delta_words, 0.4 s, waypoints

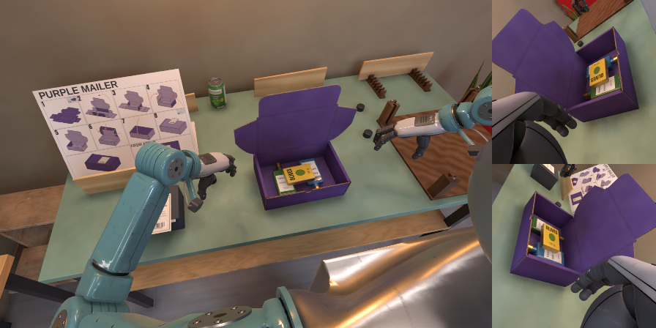R 396 564 449, 3 100 8, -92 0 40, 83, tips 15 -2 125, 22 96 125, 5 96 125. L -94 563 352, -6 100 6, -69 0 -73, 83, tips 16 2 124, 21 -96 125, 4 -96 125. Base. Camera 1517, -3 81 59, 100 4 0

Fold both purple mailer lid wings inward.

R left 18 up 16 away 18 tipaway 3 ccw 12 tipleft 3 close 28t500516500i499484500m499488500 L right 10 up 15 away 23 tipaway 4 cw 13 tipright 1 close 20t499492500i500507500m500508500 B500500500
